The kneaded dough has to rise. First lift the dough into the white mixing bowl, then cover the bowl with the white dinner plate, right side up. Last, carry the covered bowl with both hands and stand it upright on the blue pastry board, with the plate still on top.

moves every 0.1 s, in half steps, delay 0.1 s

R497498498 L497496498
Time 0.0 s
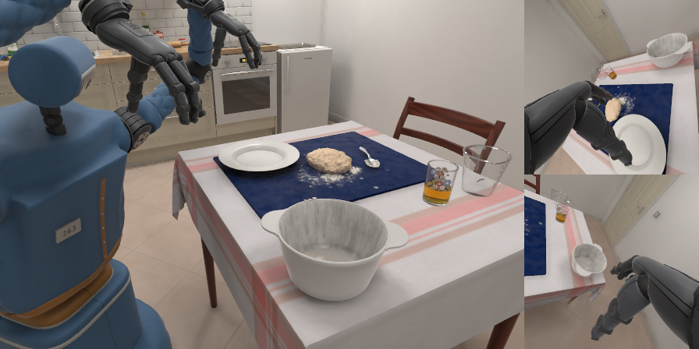C526 R460538386500600500594500465096t517487622i529606624m506607625r482607621e395523336 L481537500500600500406500535096t517513622i529394623m506393625r482393621e444550554

R496490500e510504499 L496490500
R492474502e517500503 L493474500e496480500
R490458501499500497500e517490507 L490458501499500497500e497466498
R493450500e513482510 L491448499e499460495
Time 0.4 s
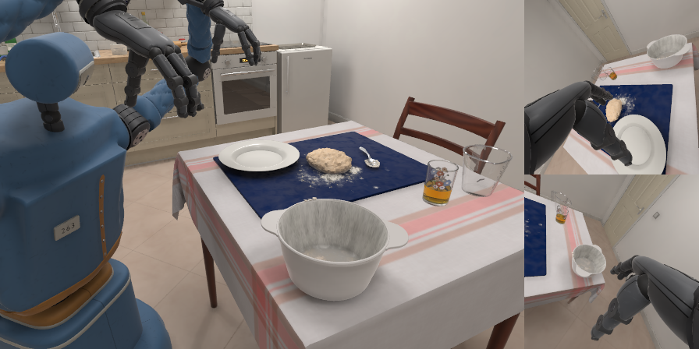C526 R459532386501600500594499465096t517487622i529606624m506607625r482607621e397522337 L480532500500600499406501535096t517513622i529394623m506393625r482393621e443545554

R497450498e509478512 L497448498e501456491
R502458497e507478511 L501458498e503462490
R505474496501500503500e508482507 L504472498502500501500e501470498
R504490498e509494501 L505488496e499482502
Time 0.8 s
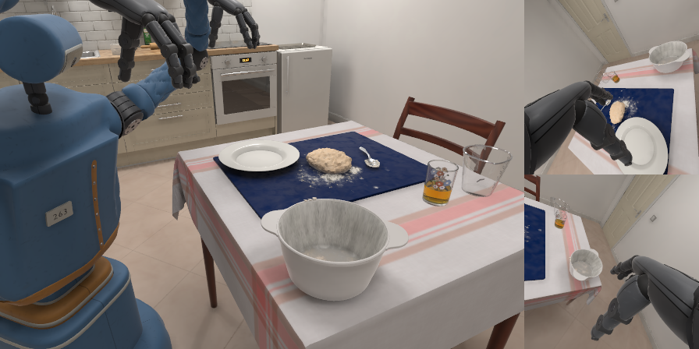C526 R459523386500600500594500465096t517487622i529606623m506607625r482607621e398516339 L480523500500600500406500535096t517513622i529394623m506393625r482393621e443537553

R501500498 L502498497
hold
hold
R494494499
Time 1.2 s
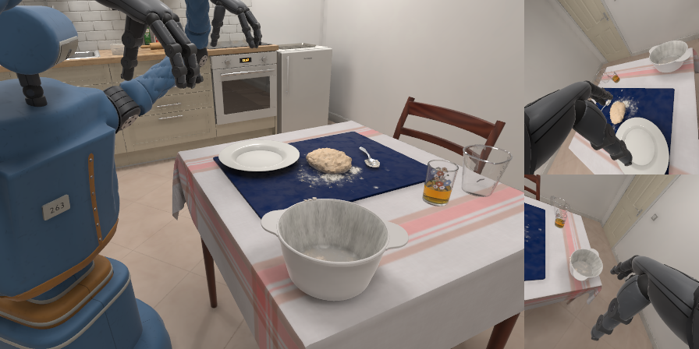C526 R460524386500600500594500465096t517487622i529606623m506607625r482607621e399516339 L481524500500600500406500535096t517513622i529394623m506393625r482393621e442536553

hold
Lt500503499i500496498m500498499
Lt500511495i501486493m500491496r500495498
Lt500518490i502480487m500485491r499489494
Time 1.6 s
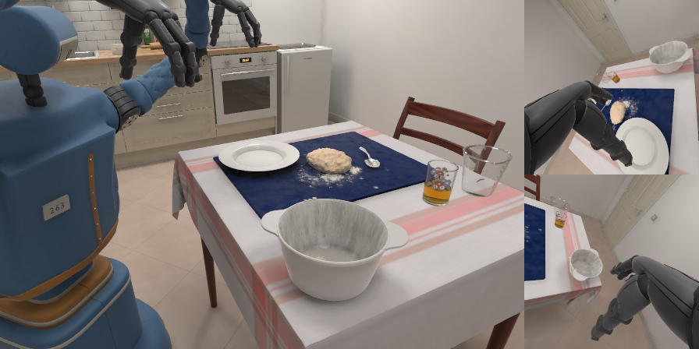C526 R460524386500600500594500465096t517487622i529606623m506607625r482607621e399516339 L481523500500600500406500535096t517516621i529392623m506390623r482392621e442536553

Lt500520487i502481487m500484489r498481487
Li502487488m500485488
Lt500507494m500489491
Lt500503496r499493494
